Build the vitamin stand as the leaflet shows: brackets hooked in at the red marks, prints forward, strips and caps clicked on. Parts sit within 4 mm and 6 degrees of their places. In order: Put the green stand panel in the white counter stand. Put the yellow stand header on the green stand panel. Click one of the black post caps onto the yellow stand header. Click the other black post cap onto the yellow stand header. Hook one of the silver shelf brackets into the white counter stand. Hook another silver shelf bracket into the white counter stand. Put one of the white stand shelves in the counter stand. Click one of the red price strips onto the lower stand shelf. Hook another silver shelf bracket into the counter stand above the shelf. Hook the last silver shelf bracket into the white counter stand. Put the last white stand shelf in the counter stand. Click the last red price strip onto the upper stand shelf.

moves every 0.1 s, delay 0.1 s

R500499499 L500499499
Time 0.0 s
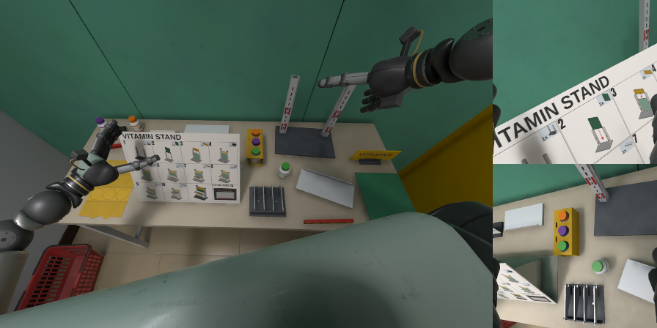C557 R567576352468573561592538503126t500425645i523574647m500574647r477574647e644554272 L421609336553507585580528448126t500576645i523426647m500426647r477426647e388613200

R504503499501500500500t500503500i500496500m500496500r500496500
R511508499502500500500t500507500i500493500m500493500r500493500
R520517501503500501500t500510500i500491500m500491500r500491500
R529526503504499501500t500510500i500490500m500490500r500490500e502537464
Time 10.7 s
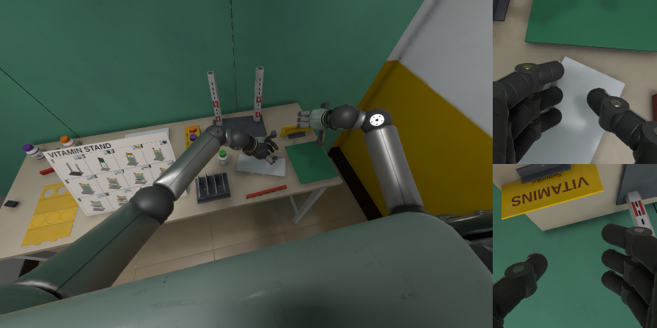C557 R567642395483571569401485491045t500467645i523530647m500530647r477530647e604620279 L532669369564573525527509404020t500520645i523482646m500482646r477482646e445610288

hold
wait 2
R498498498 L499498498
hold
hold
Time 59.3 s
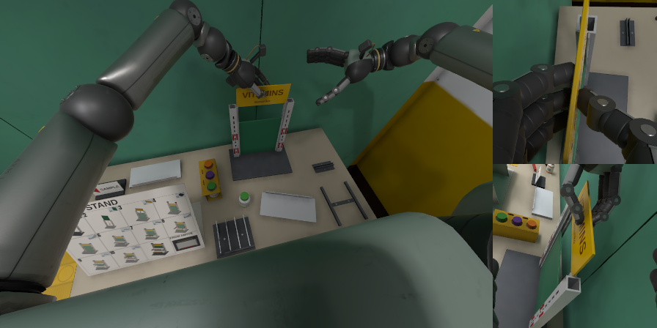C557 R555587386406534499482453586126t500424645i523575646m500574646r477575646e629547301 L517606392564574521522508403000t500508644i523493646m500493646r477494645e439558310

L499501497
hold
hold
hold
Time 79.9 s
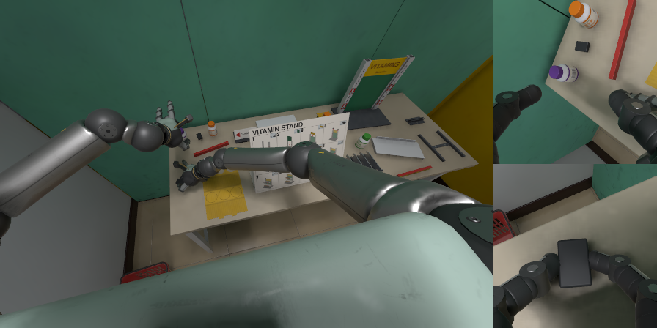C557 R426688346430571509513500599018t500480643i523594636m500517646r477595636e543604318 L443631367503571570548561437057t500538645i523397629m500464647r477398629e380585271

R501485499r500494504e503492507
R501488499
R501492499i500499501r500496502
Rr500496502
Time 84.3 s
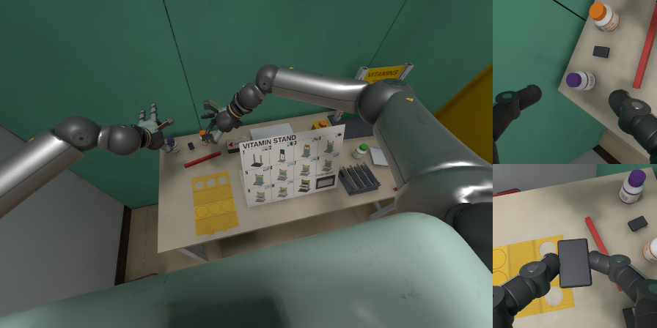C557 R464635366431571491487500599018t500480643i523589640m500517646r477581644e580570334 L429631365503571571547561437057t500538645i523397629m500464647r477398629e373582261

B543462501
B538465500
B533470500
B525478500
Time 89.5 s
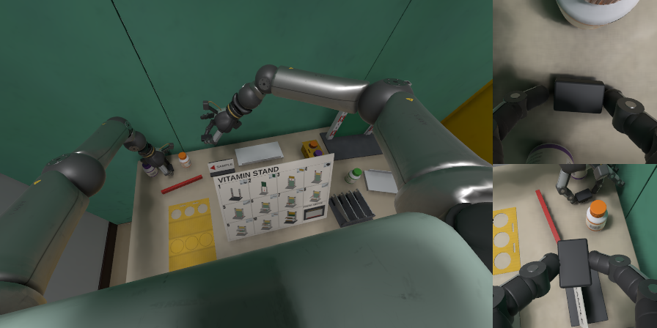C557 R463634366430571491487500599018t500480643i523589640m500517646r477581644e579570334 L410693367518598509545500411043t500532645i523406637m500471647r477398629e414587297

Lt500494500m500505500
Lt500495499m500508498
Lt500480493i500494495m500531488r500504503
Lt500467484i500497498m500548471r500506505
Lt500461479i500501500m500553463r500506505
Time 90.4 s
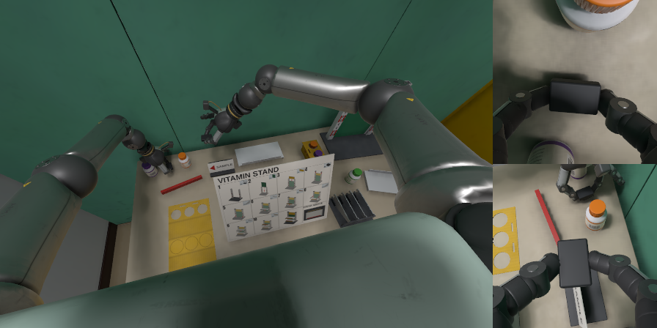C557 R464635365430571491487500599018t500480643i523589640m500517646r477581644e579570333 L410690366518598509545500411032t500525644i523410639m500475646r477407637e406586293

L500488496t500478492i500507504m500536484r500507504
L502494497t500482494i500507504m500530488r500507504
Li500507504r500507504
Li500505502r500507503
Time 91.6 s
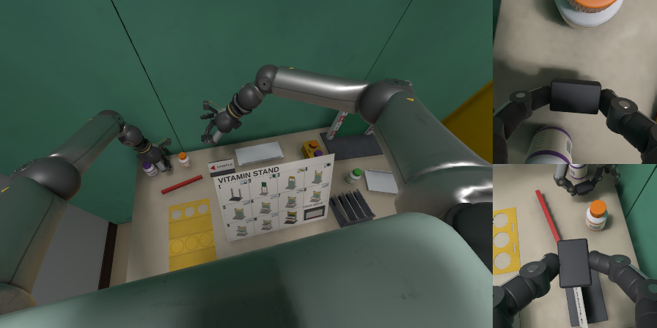C557 R464634365430571491487500599018t500480643i523589640m500517646r477581644e579570333 L410686366518598508545499411033t500526644i523422645m500475646r477422645e404585292

R519489503 L503488492502507501500
R531481505 L504482489503512502500
R540476506 L506477487504516502500
R546472508 L507475487504518503500
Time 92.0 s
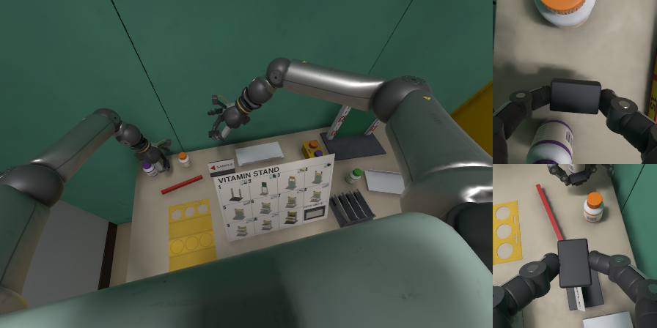C557 R474629367431571491487500599018t500480643i523589640m500517646r477581644e586568332 L411680363517598509532504405033t500526644i523422645m500475646r477422645e397585287

R547473508e528482491 L507476489504518503500
R546474509e525481491 L507477490504518503500
R545474509e523483489 L506478491503518502500
R545474509 L507479493503518502500
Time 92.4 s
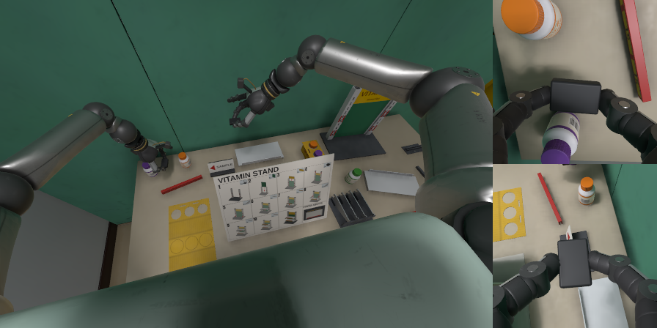C557 R494618372431571492487499599018t500480643i523589640m500517646r477581644e600560327 L414670359515598511505511401033t500526644i523422645m500475646r477422645e387581282

R545473509 L507479493504518503500
R546473508 L507480494504518503500
R545474507 L508481495503518503500
R545474508499500500500 L509482497503518503500e499487505
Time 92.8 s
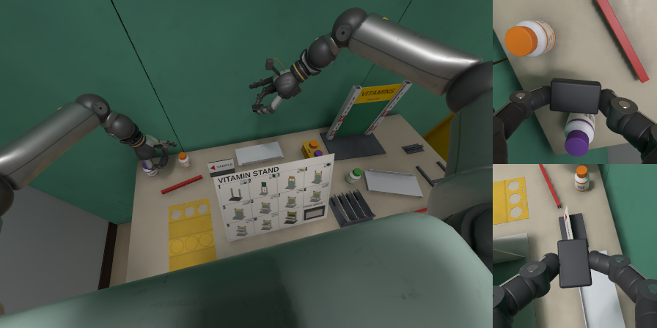C557 R514606377431572492487499599018t500480643i523589640m500517646r477581644e610554321 L417662357515598513477516404033t500526644i523422645m500475646r477422645e383577279

R543475508 L509483499503518503500e499482506
R533481506 L508484499503518503500e500484506
R521487503 L508484500503518502500e501489504
R509493501 L508485500503518502500e503489507
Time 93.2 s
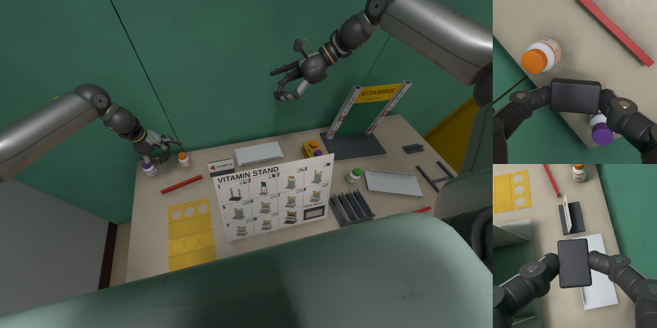C557 R530597380430571491487500599018t500480643i523589640m500517646r477581644e614548317 L420654357514598513450518415033t500526644i523422645m500475646r477422645e381571281

R502497499500500500500 L509486501503519503500e503483507
R499500498 L509487502503518504500e505484509
L510487503503518504500e506489508
L511488504503518503500e507493508
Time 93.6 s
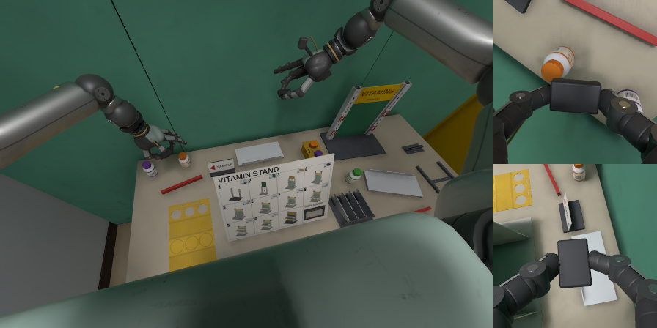C557 R532596381430571491487500599018t500480643i523589640m500517646r477581644e615547317 L424649358513598514428519433033t500526644i523422645m500475646r477422645e382565283

L511489504503518503500e507492508
L510489504503518503500
L510489504503518503500
L510489505503518504500
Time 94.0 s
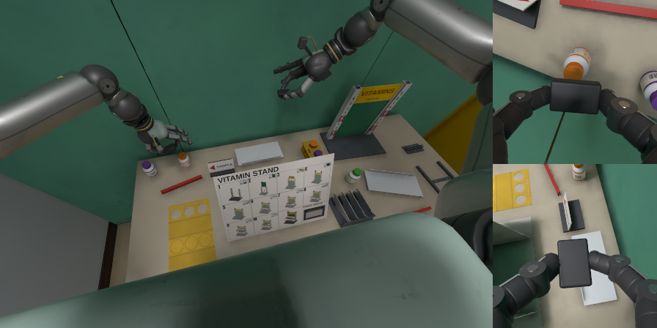C557 R532596381430571491487500599018t500480643i523589640m500517646r477581644e615547317 L429644360512598515411518457033t500526644i523422645m500475646r477422645e384561286

L510491505503518504500
L510491505503518503500
L510491505503518503500
L510491505502518504500
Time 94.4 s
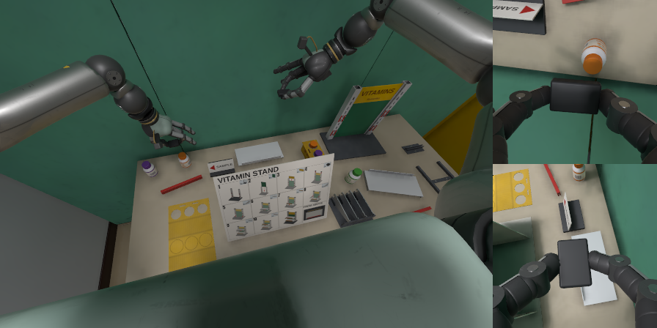C557 R532596381430571491487500599018t500480643i523589640m500517646r477581644e615547317 L434640363511598516402514488033t500526644i523422645m500475646r477422645e388557290

L510491505502518504500
L510491505503518504500
L510492504503518504500
L510491504502518504500e512486510
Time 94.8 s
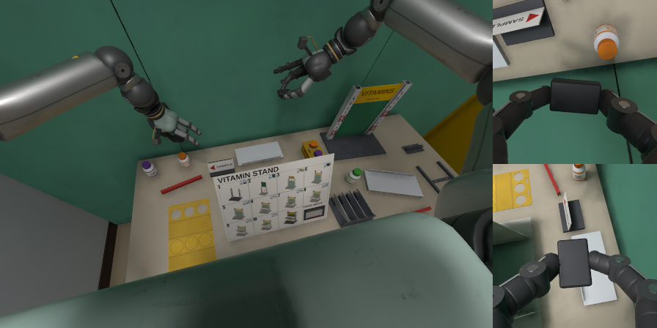C557 R532596381430571491487500599018t500480643i523589640m500517646r477581644e615547317 L438636366510598517401508513033t500526644i523422645m500475646r477422645e391554292

Re497497502 L510491504502518504500e513480510
L510491505502518504500e513484509
L510491504502518504500e513489508
L509492504502518504500
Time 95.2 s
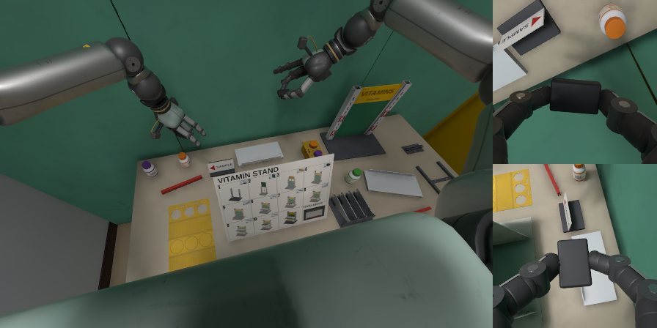C557 R532596381430571491487500599018t500480643i523589640m500517646r477581644e615546317 L443633369509598517408501540033t500526644i523422645m500475646r477422645e396548296

L510491503502518504500
L510491503502518504500
L510492503502518504500
L509491503502518504500
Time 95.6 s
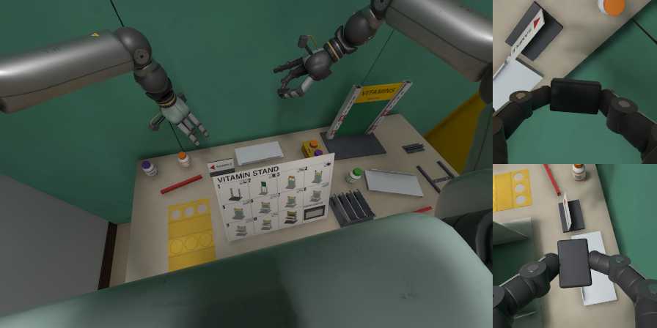C557 R532595381430571491487500599018t500480643i523589640m500517646r477581644e615546317 L448629371508598517423495563033t500526644i523422645m500475646r477422645e401543298

L509491503501518504500
L509492502501518504500
L510492502502518504500
L509492502502518504500
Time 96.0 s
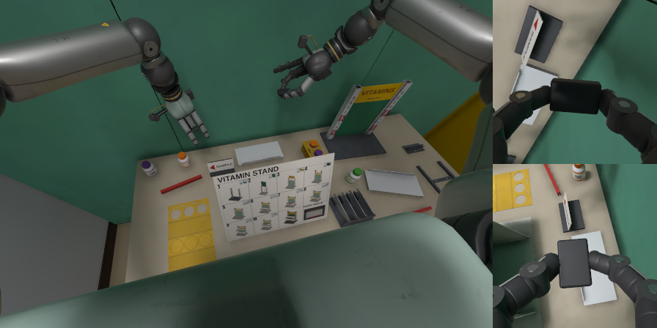C557 R532595381430571491487500599018t500480643i523589640m500517646r477581644e615546317 L452625373506598517444489582033t500526644i523422645m500475646r477422645e405539301

L509491501501518504500
L509490501501518505500
L509491501501518505500
L509491501501518504500
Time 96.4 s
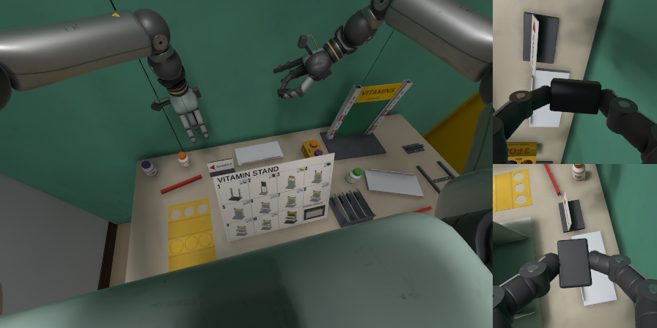C557 R532595381430571491487500599018t500480643i523589640m500517646r477581644e615546317 L457622374504598517470485594033t500526644i523422645m500475646r477422645e411535302

L509491501501518504500
L508491501501518504500
L508491500501518504500e514489503
L509491500501518504500
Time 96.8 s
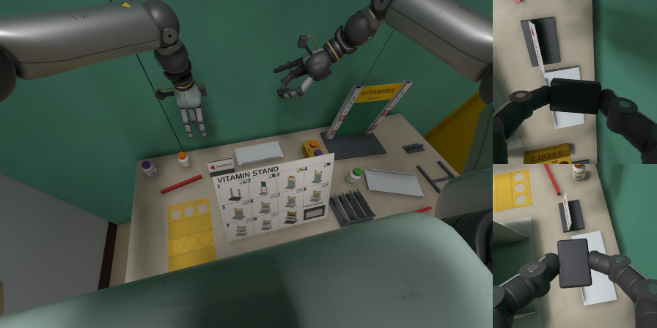C557 R532595381430571491487500599018t500480643i523589640m500517646r477581644e615546317 L460618375503598517498483598033t500526644i523422645m500475646r477422645e415532303

L510491500501518504500
L508491500501518505500
L508490500501518505500t500482495m500531487
L508490499500518504500
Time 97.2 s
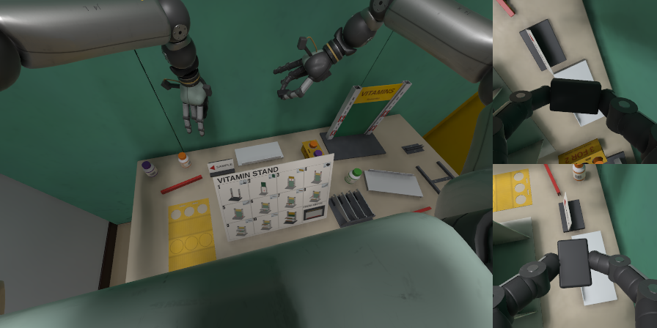C557 R532596381430571491487500599018t500480643i523589640m500517646r477581644e615546317 L465615376501598518530483594033t500527645i523422645m500475646r477422645e422526304

L509491499500518504500
L509490499501518504500
L508490499501518505500
L508491499500518505500
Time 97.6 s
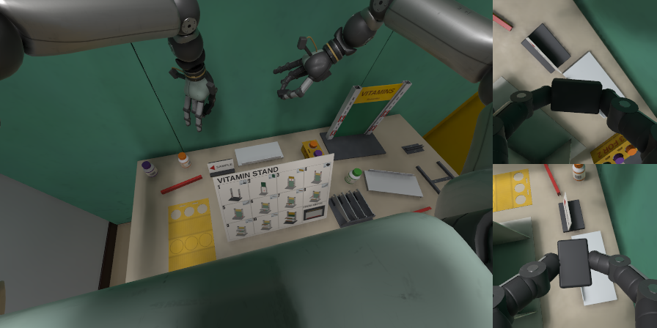C557 R532596381430571491487500599018t500480643i523589640m500517646r477581644e615546317 L469611377500598518553485583034t500527645i523422645m500476646r477422645e426523304

L509490499500518504500
L508490498500518504500
L507490498500518505500
L507490498500518505500
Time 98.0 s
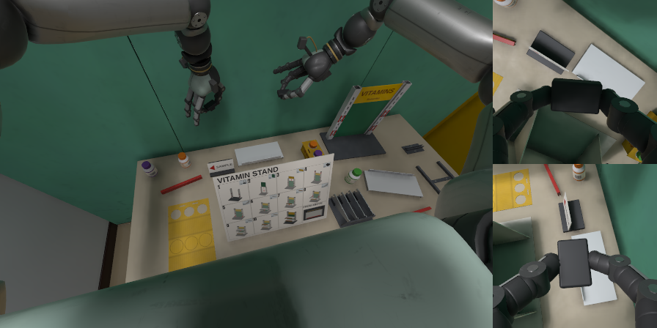C557 R532596381430571491487500599018t500480643i523589640m500517646r477581644e615546317 L473608377498598518575489565034t500527645i523422645m500476646r477422645e431519304

L508490497500518504500
L508489498500518504500
L508491498499517504500
L504494498500510503500
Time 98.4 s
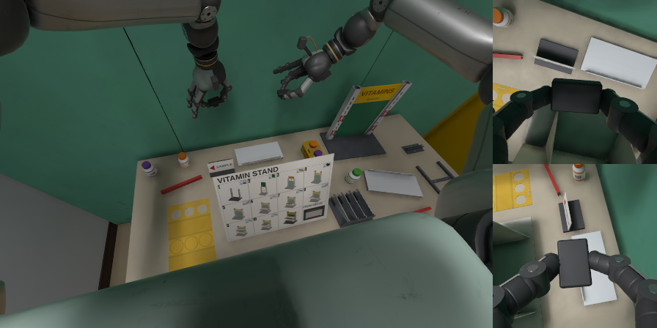C557 R532596381430571491487500599018t500480643i523589640m500517646r477581644e615546317 L477603377496598519591496542034t500527645i523422645m500476646r477422645e436515303

L500498498500503501500
L499499498
hold
hold
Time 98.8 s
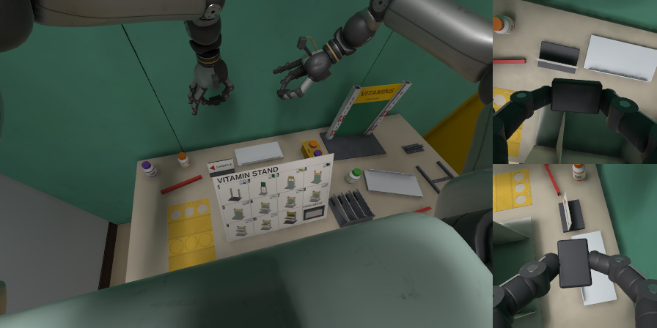C557 R532596381430571491487500599018t500480643i523589640m500517646r477581644e614546317 L477603377496598518593497536034t500527645i523422645m500476646r477422645e439514302

Rt500534482m500449459
R499498497 L498499498
L498500498
hold
hold
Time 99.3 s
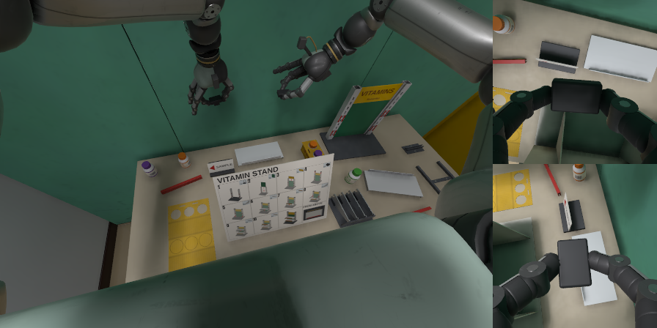C557 R532596381430571491487500599018t500480643i523589640m500516646r477581644e615546317 L477603377496598518593497536034t500527645i523422645m500476646r477422645e438514302

hold
L502495498500508502500
L506491498500515504500
L506491497500513503500
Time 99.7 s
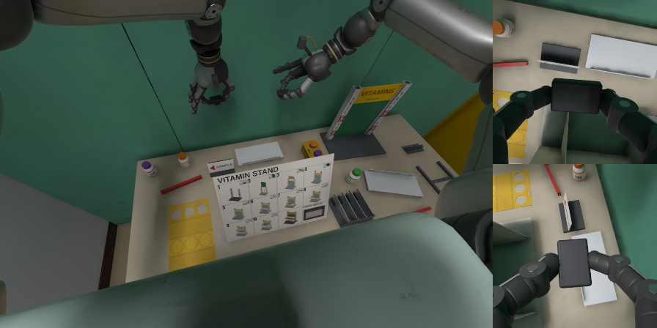C557 R532596381431571491487500599018t500480643i523589640m500516646r477581644e615546317 L478602377495598519596499529034t500527645i523422645m500476646r477422645e439514302

L504495497500508502500
L501497498500505501500
hold
hold
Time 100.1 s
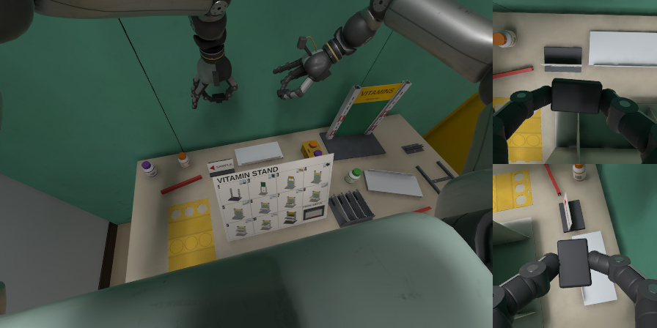C557 R532596381430571491487500599018t500480643i523589640m500516646r477581644e614546317 L480600377495598519598502517034t500527645i523422645m500476646r477422645e442512301

hold
hold
B500497500
B500492500
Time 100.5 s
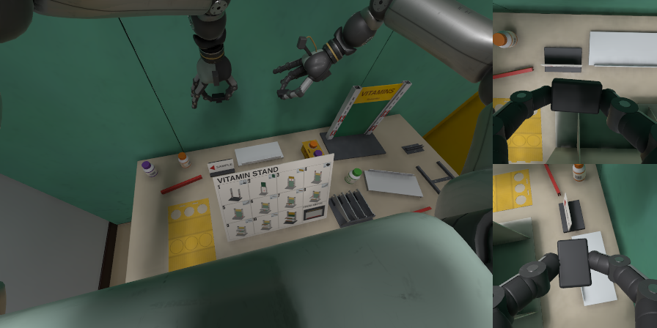C557 R532596381430571491487500599018t500480643i523589640m500516646r477581644e615546317 L480600377495598519598502517034t500527645i523422645m500476646r477422645e442512301

B500486500
B500480500
B500474500
B500469500
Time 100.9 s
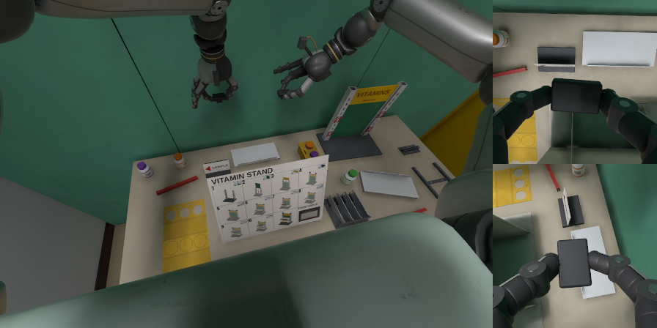C557 R532596381431571491487500599018t500480643i523589640m500516646r477581644e614546317 L480600377495598519598502517034t500527645i523422645m500476646r477422645e442512301

B500463500
B500459500
B500456500
B500452500
